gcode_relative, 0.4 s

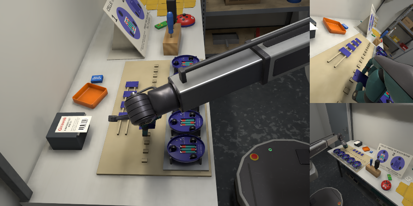R 695 178 70, 1 -1 -100, 0 -100 1, 10, tips 17 26 104, 18 70 105, 7 32 72, -8 29 67, -16 31 59. Base. Camera 546 790 778, 13 -71 -69, -99 -8 -10

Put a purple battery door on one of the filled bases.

G91 G1 X-91.1 Y33.0 Z7.3 A0.0 B0.0 C0.0 S0.0
